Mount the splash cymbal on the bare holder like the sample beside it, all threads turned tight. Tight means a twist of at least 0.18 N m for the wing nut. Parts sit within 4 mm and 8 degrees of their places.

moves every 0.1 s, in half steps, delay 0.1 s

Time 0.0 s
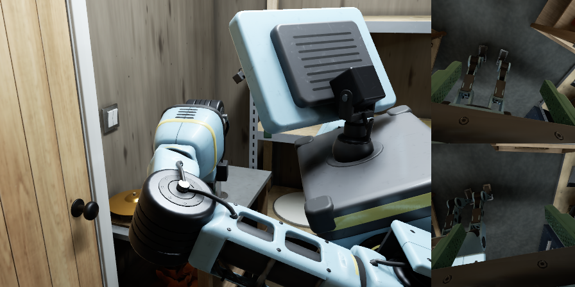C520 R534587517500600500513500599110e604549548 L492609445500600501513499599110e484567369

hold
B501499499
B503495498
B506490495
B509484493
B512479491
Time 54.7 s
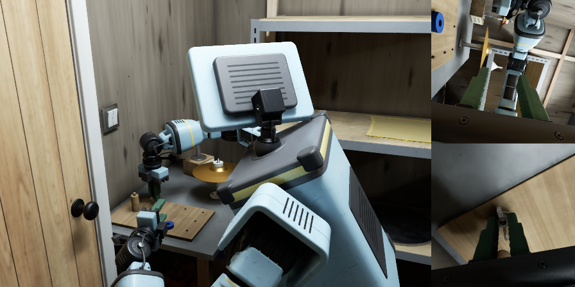C520 R442675591500600500579500439015e515612615 L458645520522493597499400493040e470674398

R523424508500488500500
R528440511501474498500
R534454511499466497500
R540462514499462497500
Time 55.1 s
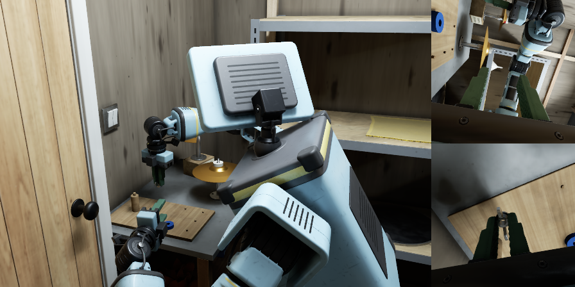C520 R447661593500600500586501449015e520606617 L458645520522493597499400493040e470674398

R543462517500462500500
R545464516500462500500
R547464517499462497500
R547466517499462497500e541490517
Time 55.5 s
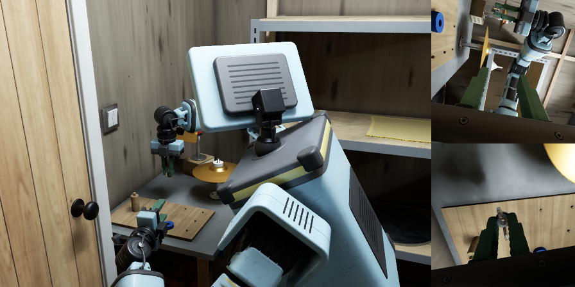C520 R456652597499600500597501476015e528604622 L458645520522493597499400493040e470674398

R547466517501462498500e543488516
R547464517500462500500e542492515
R547464517498462499500e544494514
R545464516499460497500
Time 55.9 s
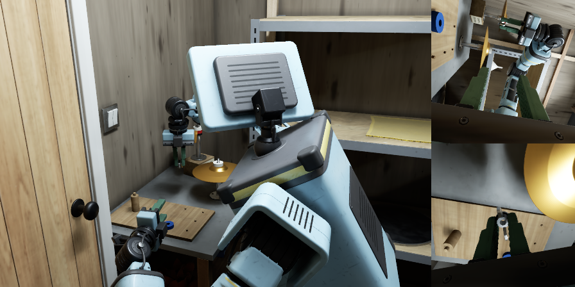C520 R467645600499600500600501504015e538602625 L458645520522493597499400493040e470674398

R547466517501460498500
R545464516500462500500
R544470518500462500500
R544474518501462498500
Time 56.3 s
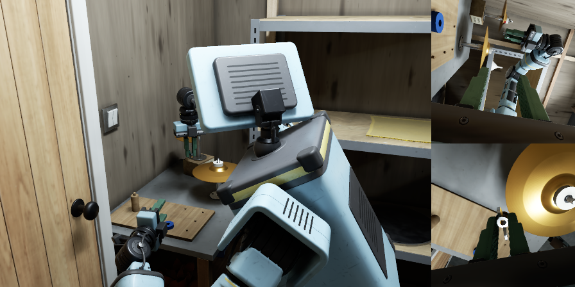C520 R476637604499600500594501533015e547602628 L458645520522493597499400493040e470674398

R547478517499462497500
R551484519499462497500
R554492521500462500500
R556500521500462500500
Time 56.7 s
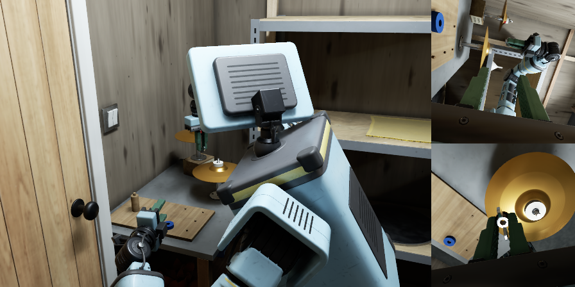C520 R487633608500600500581500559015e555603630 L458645520522493597499400493040e470674398

R553508520501464498500
R544516518501466498500
R532522512500476500500
R517528506498490499500
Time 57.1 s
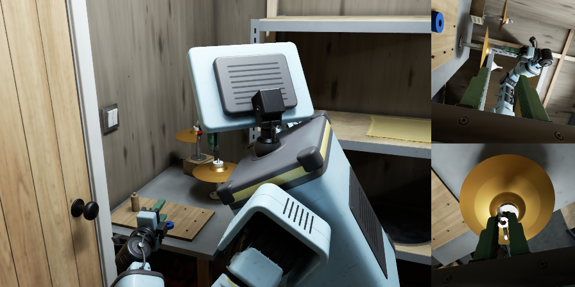C520 R497635612499600501563500578015e566608631 L458645520522493597499400493040e470674398

R507524503
hold
R500502500
hold
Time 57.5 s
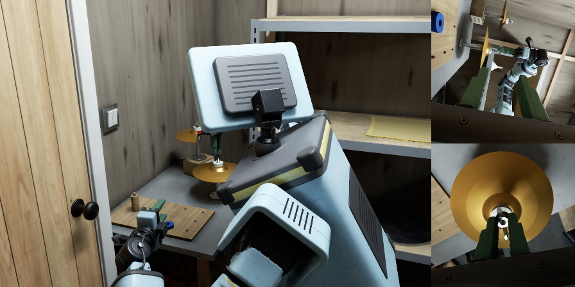C520 R499639613500600500561500579015e569610631 L458645520522493597499400493040e470674398

hold
R507508490
R513514482
R511514485
R504508495
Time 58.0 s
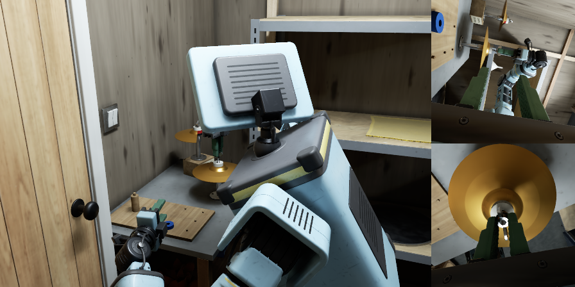C520 R501641611500600500561500579015e570611631 L458645520522493597499400493040e470674398

R500506500
R497506501
R499506502
R499506502
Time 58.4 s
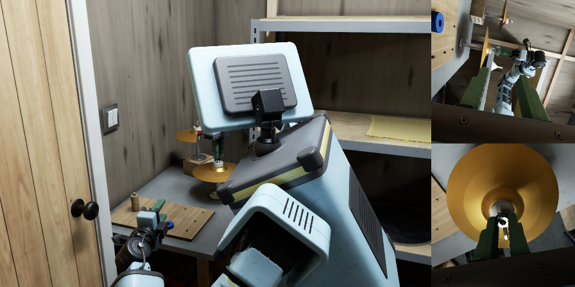C520 R501642610500600500561500579015e571611631 L458645520522493597499400493040e470674398

R499506502
R500506500
hold
hold
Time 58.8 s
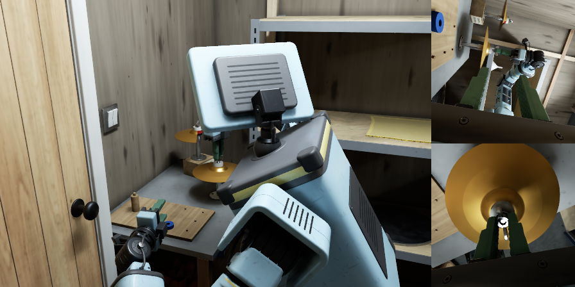C520 R501643610500600500562500579015e571612631 L458645520522493597499400493040e470674398

hold
R500504500
R500506500
R500508500
R499508502502506501500
